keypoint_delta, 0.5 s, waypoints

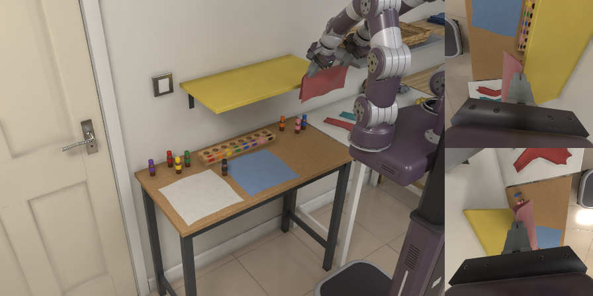R 487 614 1574, -27 88 39, 48 47 -74, 2. L 332 614 1477, -25 89 38, -48 -45 75, 2. Base. Camera 1027, -1 54 84, 100 2 0

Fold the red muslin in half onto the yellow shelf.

R500451501502501496498497503 L500451500498497503503501496 B500500500
